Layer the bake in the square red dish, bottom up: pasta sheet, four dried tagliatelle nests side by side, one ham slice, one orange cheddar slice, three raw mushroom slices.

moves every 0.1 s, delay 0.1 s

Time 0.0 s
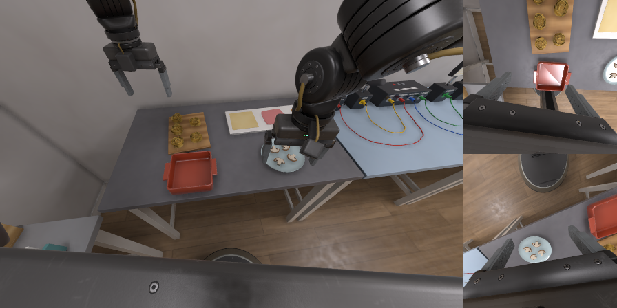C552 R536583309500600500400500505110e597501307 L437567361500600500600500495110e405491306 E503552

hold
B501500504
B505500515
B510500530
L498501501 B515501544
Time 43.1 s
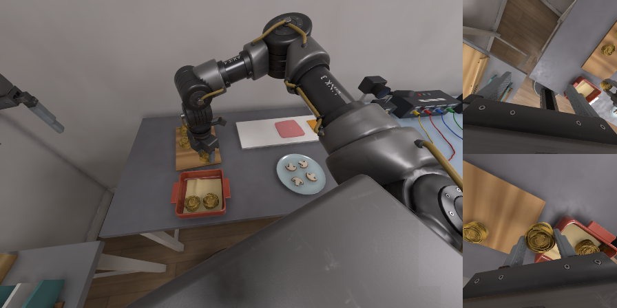C552 R475626341500600501577501437054e530534355 L382567314500600500590500544110e381491251 E474552

R509503453499501500500e484490492
R507502468e487490493
R504502483
hold
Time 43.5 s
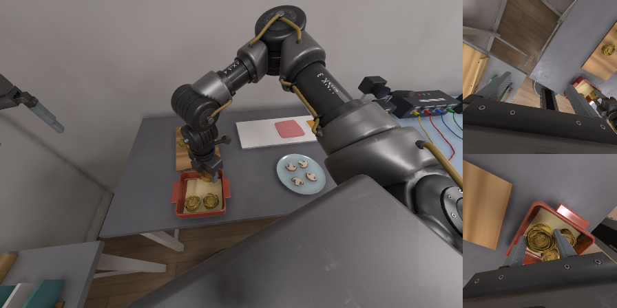C552 R479627323499600500577501436054e525531353 L382567314500600500590500544110e381491251 E474552

hold
R500500500
hold
R500504499
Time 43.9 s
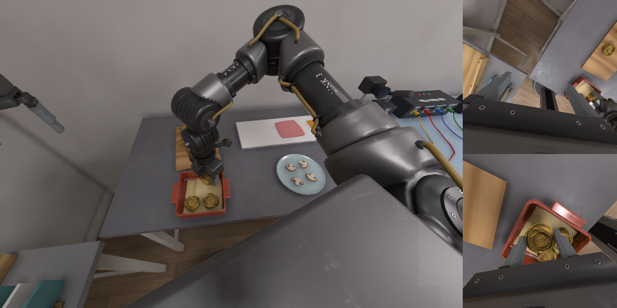C552 R479627321500600500577500436054e524531352 L382567314500600500590500544110e381491251 E474552

R500512499
R500522500500500499500
R499529500
R500529500
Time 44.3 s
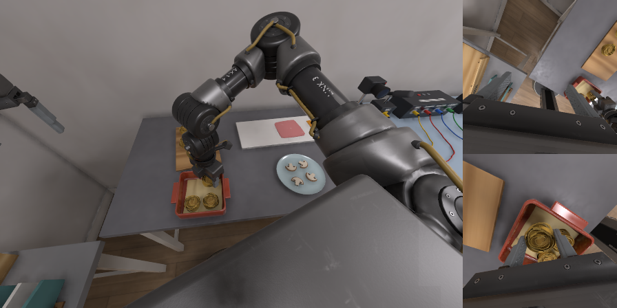C552 R479631321500600500577500436054e523534353 L382567314500600500590500544110e381491251 E474552

R500522500
R500512500
hold
R500501500501500500510
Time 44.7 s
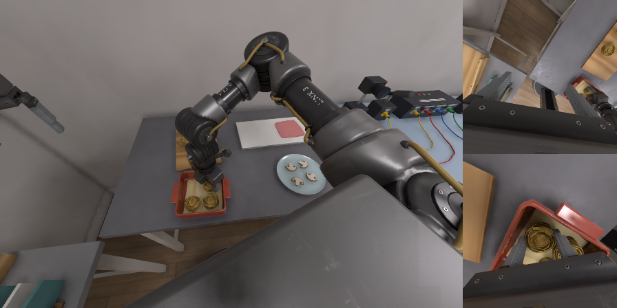C552 R479640321500600500577499436054e521542353 L382567314500600500590500544110e381491251 E474552

R500500500
hold
hold
hold
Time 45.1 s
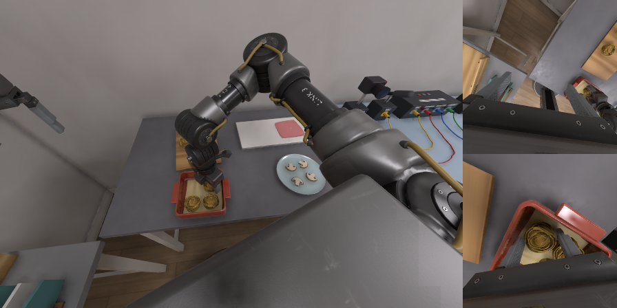C552 R479641321501600500577500436064e521542353 L382567314500600500590500544110e381491251 E474552

hold
R500491500
R499480501500499500500
R495467508500497500500
R490461516500494500506e508465496
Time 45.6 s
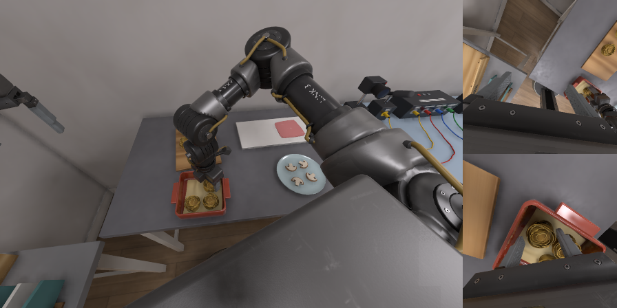C552 R479636321500600500578500437064e522539353 L382567314500600500590500544110e381491251 E474552

R481467531501489500500
R474479543502484499500
R470491549503482499500
R468496551503482499500
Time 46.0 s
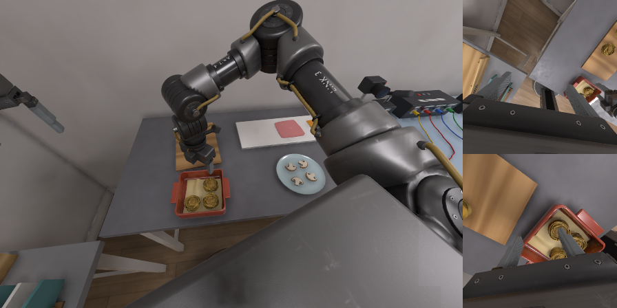C552 R471624335501600502587500450070e522529352 L382567314500600500590500544110e381491251 E474552

R467499552503481499500
R468500551503481499500e475500488
R468501551504481500500e472502486
R468501551504482500500e467506483
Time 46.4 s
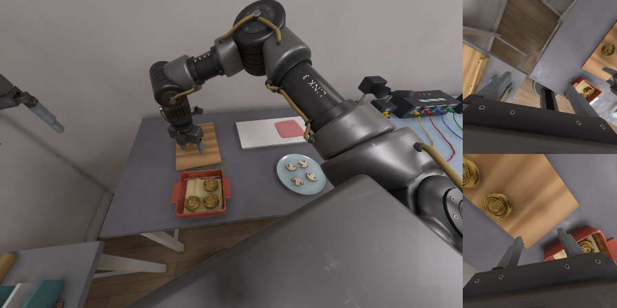C552 R458624355501600505597500474070e514529348 L382567314500600500590500544110e381491251 E474552

R468505551503482500500
R470509548503483499500e462528481
R478514535503487500500e468534485
R487516520502492500500e480531491
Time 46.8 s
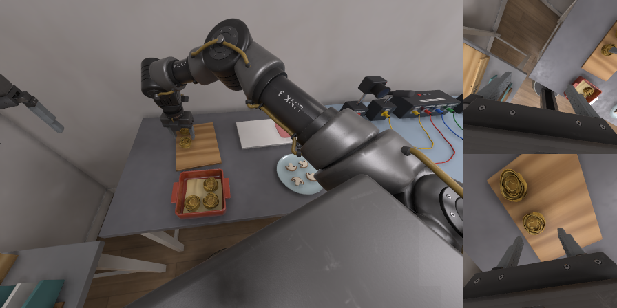C552 R446626374500600509600500498070e500534341 L382567314500600500590500544110e381491251 E474552

R495512508
hold
hold
R500500500501500500500
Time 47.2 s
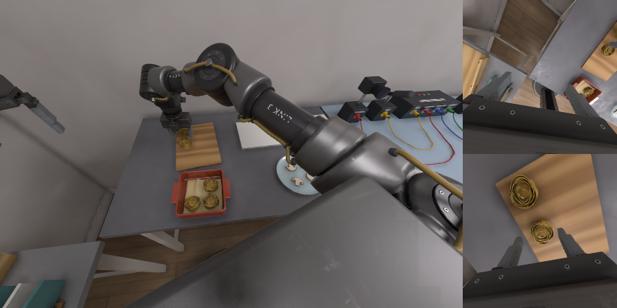C552 R444630377500600510600500502070e495543338 L382567314500600500590500544110e381492251 E474552

hold
hold
R501506499
R502512498500500500497
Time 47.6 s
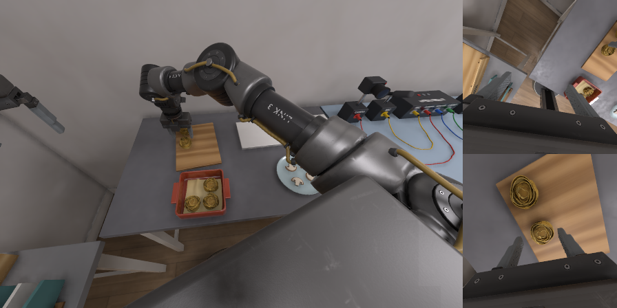C552 R444630377500599511600500502070e495543338 L382568314500600500590500544110e381492251 E474552

R502519498500500500496
R501522499
R501520500500500500497
R500514500e499515499
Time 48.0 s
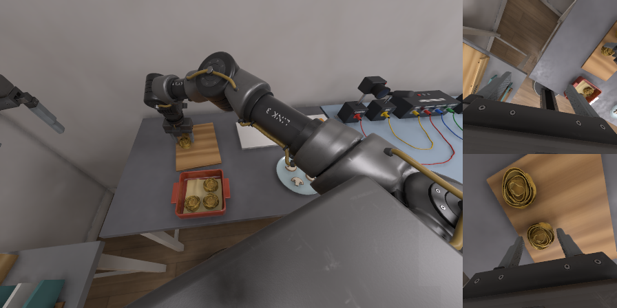C552 R444637377500599511600500502063e495547338 L382567314500600500590500544110e381492251 E474552

R500507500
hold
hold
R500499500500500500497
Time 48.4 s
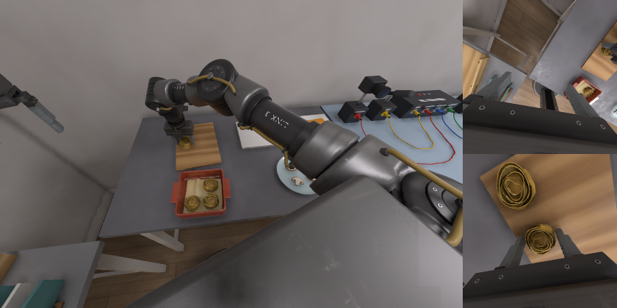C552 R444639377500599511600500503063e495550338 L382567314500600500590500544110e381491251 E474552

hold
R500500500500500500497
hold
R500500499500500500497
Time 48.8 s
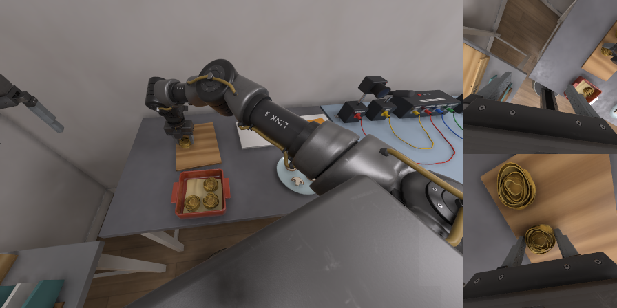C552 R444639377500599511600500503058e495550338 L382567314500600500590500544110e381491251 E474552

hold
hold
hold
R500491500
R501481498
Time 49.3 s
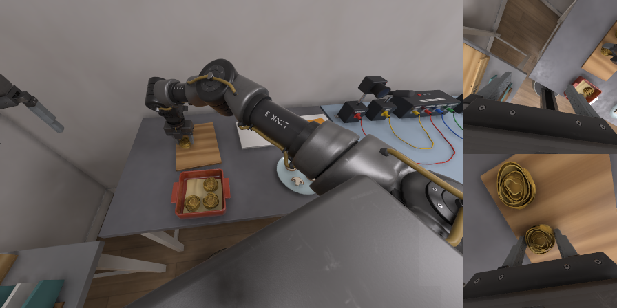C552 R444639376500599511600500503056e495550338 L382567314500600500590500544110e381491251 E474552

R504469489500495500500
R509465476500490500500
R512471464500484500500
R515483456500481500500
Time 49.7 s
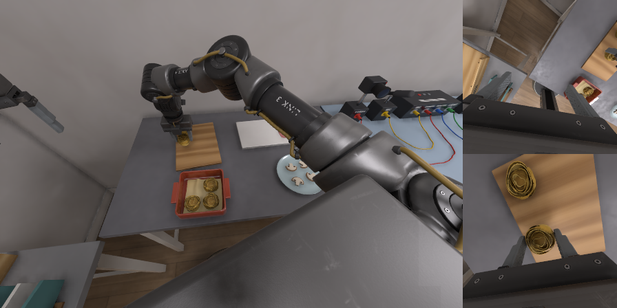C552 R446628371499599511599500511056e500541342 L382567314500600500590500544110e381491251 E474552

R516493452499480500500
R516498452499480500500
R515500451499479500500e514488505
R516502451500479500500
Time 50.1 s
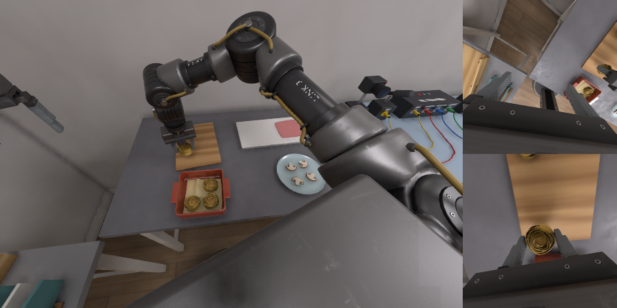C552 R452625352496599510593500538056e511533347 L382567314500600500590500544110e381491251 E474552

R516503451500479500500
R516503452499479499500
R515503452499479499500
R514503455499481500500
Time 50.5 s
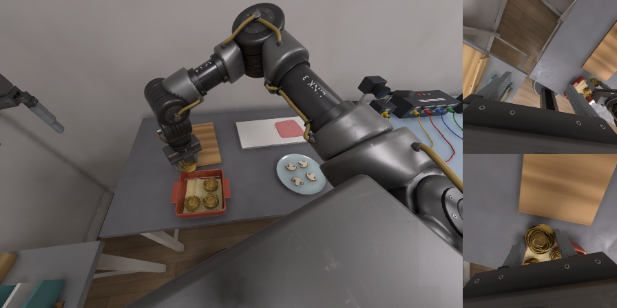C552 R458626333493599509578500563056e514530348 L382567314500600500590500544110e381491251 E474552

R512503464499485500500
R508502475500489500500
R504501486
hold
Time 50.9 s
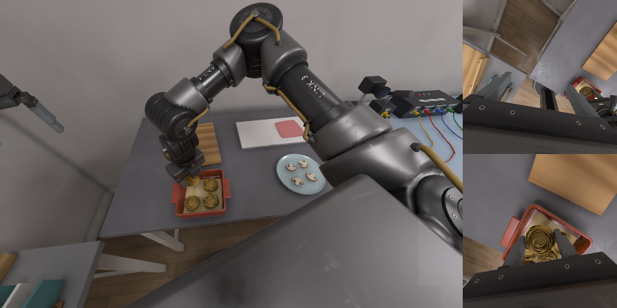C552 R463627320491599507564500577056e512529347 L382567314500600500590500544110e381491251 E474552

R500500500499500499500
hold
hold
hold
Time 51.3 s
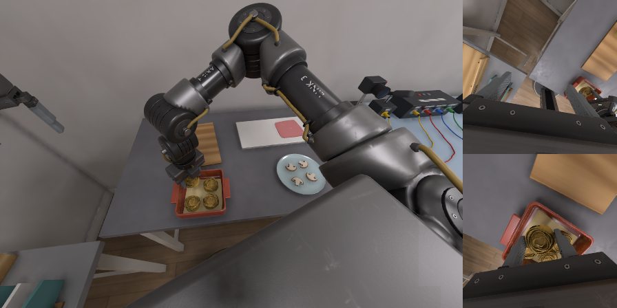C552 R463627320492599507564500577056e512529347 L382567314500600500590500544110e381491251 E474552

R501507499
R501516499e496511501
R501527500e494518501
R500531500
R500526500
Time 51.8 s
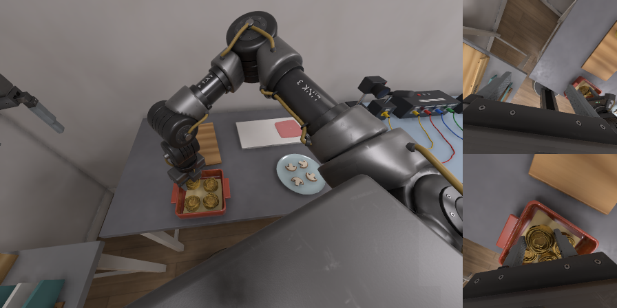C552 R463633320492599507564500577056e511533347 L382567314500600500590500544110e381491251 E474552

R500516500500500501500
R500507500
R501503500500500500510
hold
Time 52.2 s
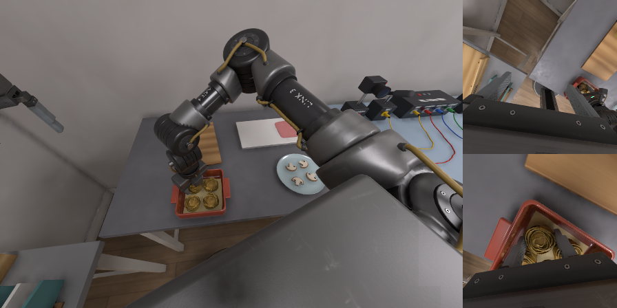C552 R463640320492599506564500577056e510539347 L382567314500600500590500544110e381491251 E474552

hold
hold
hold
hold
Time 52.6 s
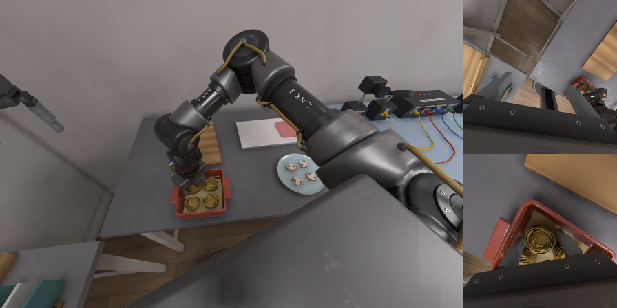C552 R463640320492599506564500577066e509540347 L382567314500600500590500544110e381491251 E474552

R500491500
R501481501
R507468505500501500500
R515461511500503500480
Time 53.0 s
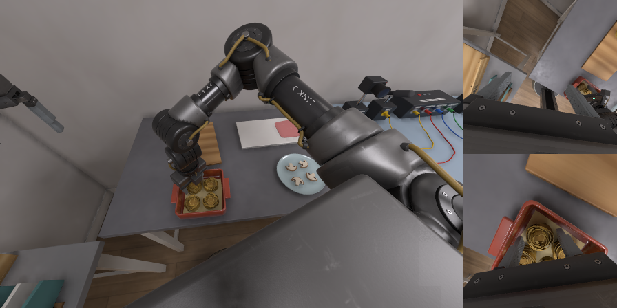C552 R463635320492599506564500577066e510537347 L382567314500600500590500544110e381491251 E474552

R528467522500505500500
R539479530499507500500e549481515
R545491535498508499500
R546496537498509499500
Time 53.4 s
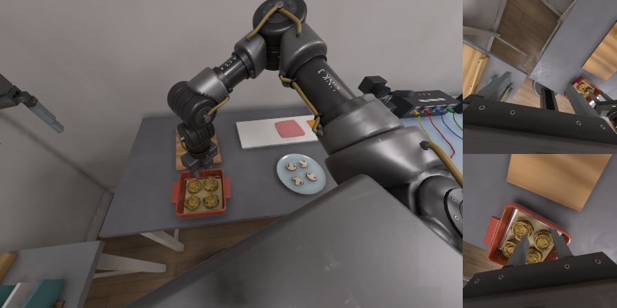C552 R475624329492599507569501572046e524527352 L382567314500600500590500544110e381491251 E474552

R546499537499509499500
R546499536499508499500
R546499536499508499500e554500505
R547500537499509499500e551500501
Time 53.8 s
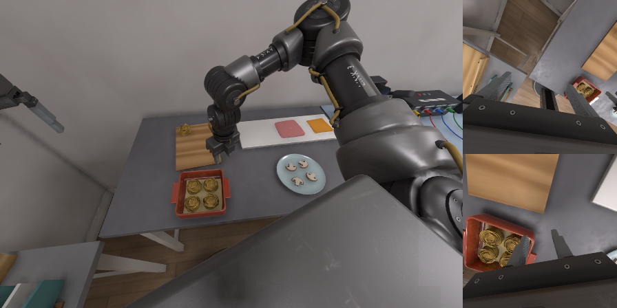C552 R493624344494600505577501563046e546527356 L382567314500600500590500544110e381491251 E474552

R546500537499509499500
R546500536499508499500
R546500537499508499500
R546500536499508499500
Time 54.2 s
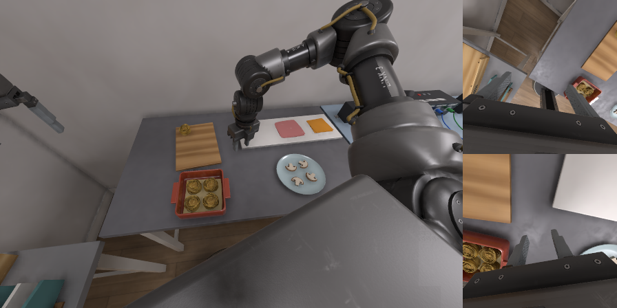C552 R511624358496600504584501554046e567528356 L382567314500600500590500544110e381491251 E474552

R546500536499509499500e537503492
R546500536499509499500
R545500537500508499500
R545500537500508499500
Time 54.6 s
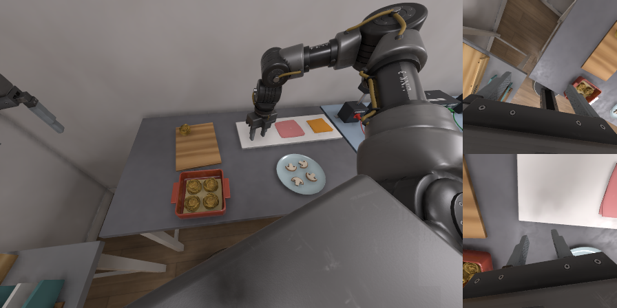C552 R530624373497600502590502543046e583530354 L382567314500600500590500544110e381491251 E474552

R546500537499508499500
R546500536499509499500e516502494
R546501536499509499500
R545503536500508499500
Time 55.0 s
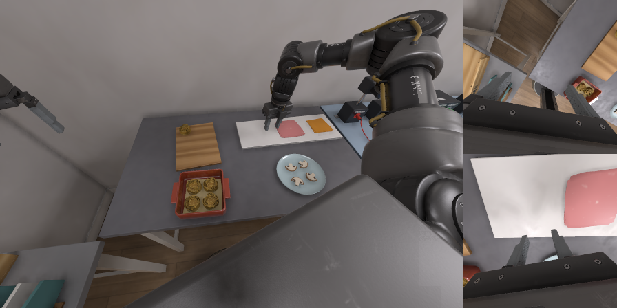C552 R548624388498600501595501533046e592532351 L382567314500600500590500544110e381491251 E474552

R543510535500508499500
R539516531500507499500e500519504
R528520522500505499500
R515520511500503499500
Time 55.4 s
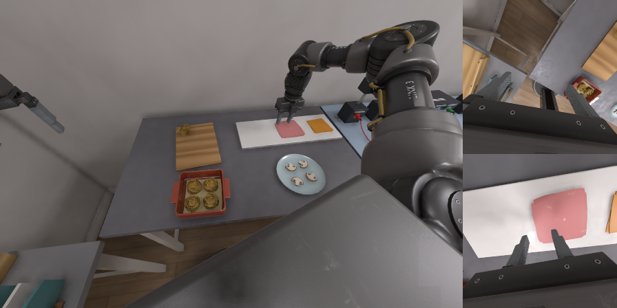C552 R564628401499600500597501523046e594536351 L382567314500600500590500544110e381491251 E474552

R504513504
hold
hold
hold
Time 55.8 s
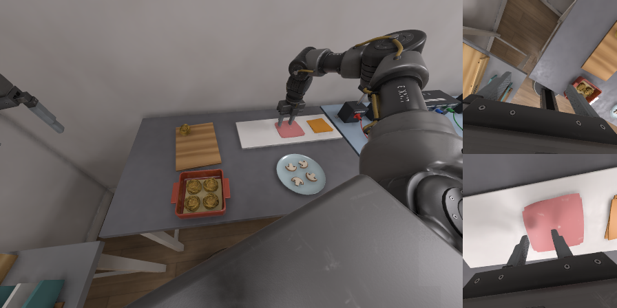C552 R566633403500600500598500521046e593540352 L382567314500600500590500544110e381491251 E474552

hold
R499506499500499500500
R499511499500498500500
R499516499e499513502
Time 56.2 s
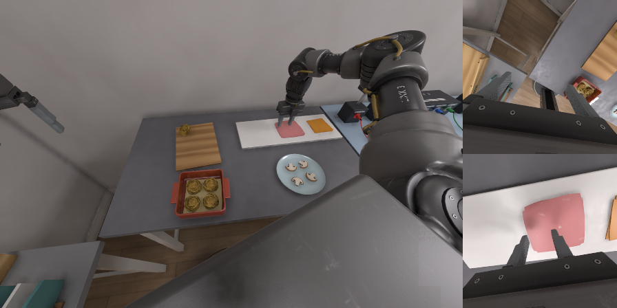C552 R566634402500600500598500522046e593540352 L382567314500600500590500544110e381491251 E474552

R499516500500499500500e499514502
R500515499e501513501
R500510500e499507501
R500505500
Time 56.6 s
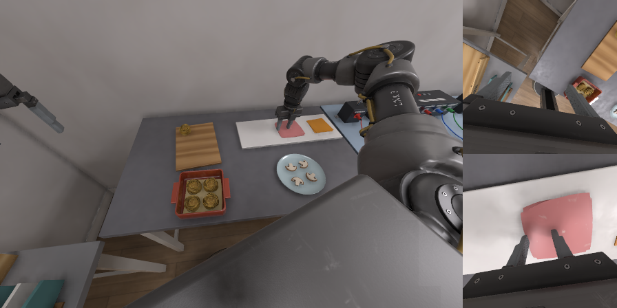C552 R566640402500600500597500523046e593545353 L382567314500600500590500544110e381491251 E474552

hold
hold
hold
R500502500499500500493
R499502499500500500490
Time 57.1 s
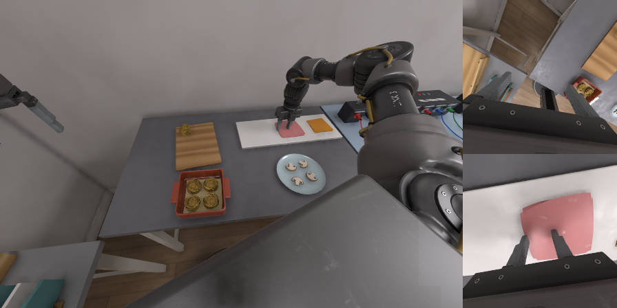C552 R566640403500600500597500523046e593546353 L382567314500600500590500544110e381491251 E474552

R499502499500500500490
R498502499500500501490
hold
R498502499500500500490
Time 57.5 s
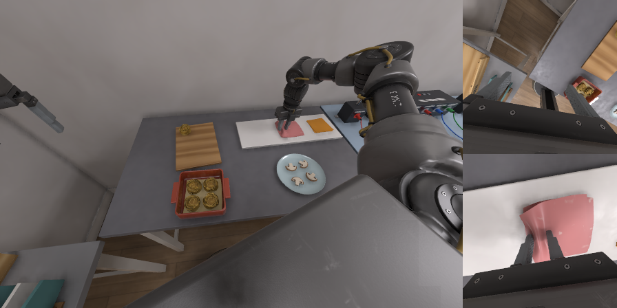C552 R566640402500600501597500523026e593546353 L382567314500600500590500544110e381491251 E474552

hold
R498502499499500500493
R498502499
R498502499500500500495
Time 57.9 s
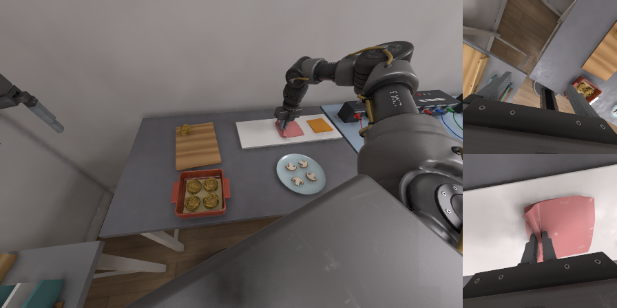C552 R565640402500600500597500523010e592546353 L382567314500600500590500544110e381491251 E474552

R498502499500500500495
R498502499
hold
hold
hold
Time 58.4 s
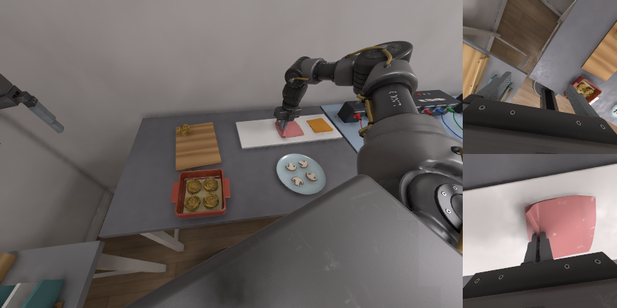C552 R565640402500600500597499523004e592545353 L382567314500600500590500544110e381491251 E474552

R499494500
R499483500
R499466500
R499452499
R497444495
